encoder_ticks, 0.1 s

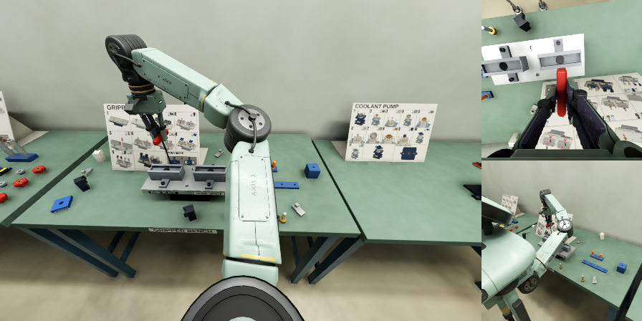R joints 6 109 -74 70 -77 111 -104, 717 296 236, 0 0 -100, 12 99 0, 15. Torso joints 621. Base. Head 1 41. Camera 241 2 538, 76 2 -65, 2 -100 0
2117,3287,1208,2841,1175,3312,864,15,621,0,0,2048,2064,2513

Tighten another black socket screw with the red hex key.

2120,3293,1202,2844,1180,3304,562,0,620,0,0,2048,2065,2513
